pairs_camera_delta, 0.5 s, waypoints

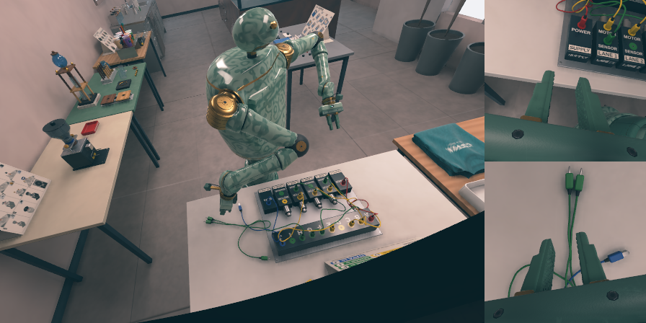R -88 215 971, -22 67 71, -4 -74 68, 26. L 489 -182 1143, 20 98 -5, -98 20 -2, 26. Base. Camera 985, -13 -67 -73

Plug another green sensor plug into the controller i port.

R: position x=-40 y=+46 z=+83 rotation rx=+2.9 ry=-8.3 rz=+22.2 | L: position x=+0 y=+1 z=+0 rotation rx=-0.1 ry=+0.3 rz=-0.4 | base forward=+0 left=+0 turn_left=+0.0
